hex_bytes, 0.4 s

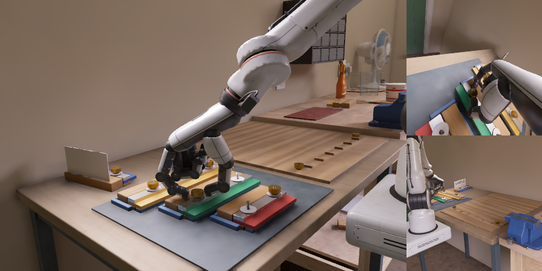R -25 283 641, 1 100 0, -97 1 22, 14, tips 19 41 155, 31 89 157, 9 63 99, -14 58 88, -31 58 79. Camera 317, -1 24 97, 100 4 0

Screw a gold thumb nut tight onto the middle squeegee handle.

7FC800800800800801FFF7F88877F48177847F5800800800800800800800800800
